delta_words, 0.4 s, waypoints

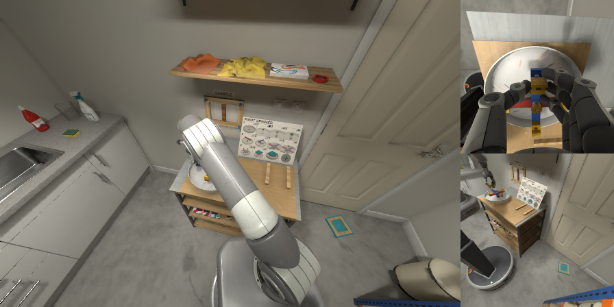R -211 767 653, 3 100 7, 27 -7 96, 25, tips 0 -23 176, 30 17 176, 0 26 179, -30 16 177. Base. Camera 1760, 0 74 67, 100 0 0

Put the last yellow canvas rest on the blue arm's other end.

R left 3 down 14 ccw 1 tipleft 1 close 15t500508497i500499500m500487496r500499500 B500500500
